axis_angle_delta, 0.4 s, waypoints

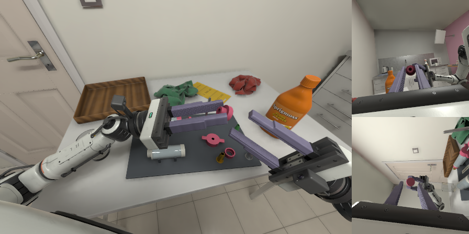R 361 -77 1150, 27 90 33, -6 36 -93, 50. L 373 -21 1168, 17 -94 28, -98 -17 0, 32. Base. Head 14 45. Camera 149 19 1361, 68 17 -71, 24 -97 0

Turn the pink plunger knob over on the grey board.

right position: 1.3 3.8 1.2; rotation: -0.81 -0.21 -0.55 0.9
left position: 0.0 0.0 0.0; rotation: 0.62 0.49 -0.61 0.1; gripper: 0.0
base: 0.0 0.0 0.0
